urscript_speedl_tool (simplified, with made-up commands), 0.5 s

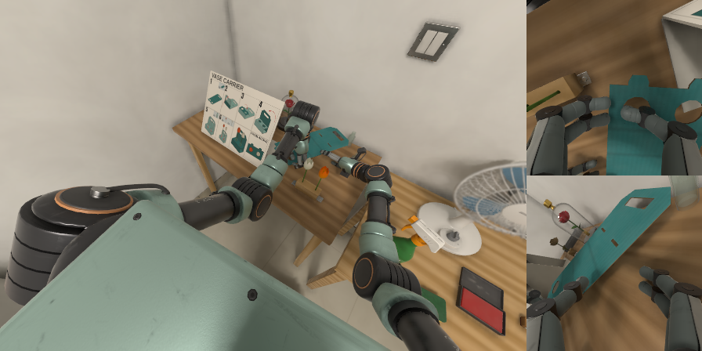R 293 579 521, -36 46 81, 78 63 -1, 70, tips 0 -45 146, 12 43 147, -12 43 147. L 133 571 483, 0 100 0, -40 0 91, 12, tips 0 17 130, 12 -12 131, -12 -12 131. Base. Head 29 54. Camera 638, 0 81 59, 100 0 0

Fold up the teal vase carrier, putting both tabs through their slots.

right: speedl(in_tool([0.034, -0.042, 0.089, 0.01, -0.01, -0.13]), a=5)
right: rq_move(112)
right: set_thumb([0.000, 0.000, 0.000])
right: set_index([0.000, 0.000, 0.000])
right: set_middle([0.000, 0.000, 0.000])
left: speedl(in_tool([-0.001, 0.001, 0.017, 0.00, -0.04, 0.00]), a=5)
left: rq_move(255)
left: set_thumb([0.000, 0.000, 0.000])
left: set_index([0.000, 0.000, 0.000])
left: set_middle([0.000, 0.000, 0.000])
set_base([0.000, 0.000, 0.000])
set_head([0.00, 0.00])
